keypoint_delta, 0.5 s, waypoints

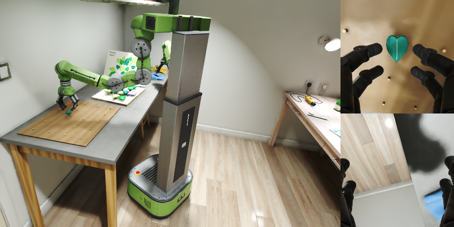R 5 578 1938, 0 100 0, -90 0 44, 126, tips 18 -74 147, 18 74 147, -18 74 147, -18 -74 147. L -582 641 1216, 0 100 0, -100 0 -1, 41, tips 18 29 147, 18 -29 146, -18 -29 146, -18 29 146. Base. Camera 714, 5 45 89, 100 -10 0

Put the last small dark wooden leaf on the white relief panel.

R500500500 L500504503505500499496500499t500500500i500500500m500500500r500500500 B500500500
